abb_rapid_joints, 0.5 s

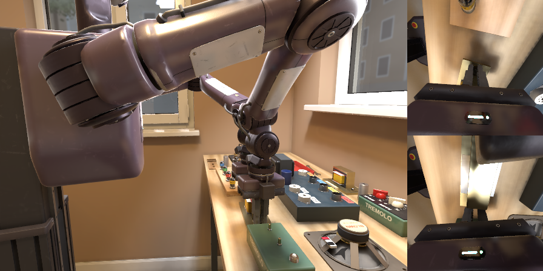R joints 111 20 -126 109 -57 10 92, 426 -82 23, 0 0 -100, 99 -12 0, 9. L joints 105 13 -120 95 -63 12 74, 464 38 23, 0 0 -100, 99 -11 0, 9. Torso joints 685. Base. Camera 120 -562 338, 30 94 -15, 95 -31 -2
T_ROB_R: MoveAbsJ [111.0,20.3,-126.3,108.9,-57.0,9.5,91.8], vmax, fine, tool0;
T_ROB_R: g_MoveTo 9.2;
T_ROB_L: MoveAbsJ [104.9,13.3,-120.0,95.2,-62.6,12.1,74.4], vmax, fine, tool0;
T_ROB_L: g_MoveTo 9.1;
Set_torso [684.9];
Set_base [0.0,0.0,0.0];

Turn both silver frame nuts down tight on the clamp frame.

T_ROB_R: MoveAbsJ [106.6,22.5,-120.6,108.6,-62.8,6.9,132.3], vmax, fine, tool0;
T_ROB_R: g_MoveTo 0.0;
T_ROB_L: MoveAbsJ [109.9,10.1,-126.7,95.6,-55.4,16.1,35.5], vmax, fine, tool0;
T_ROB_L: g_MoveTo 0.0;
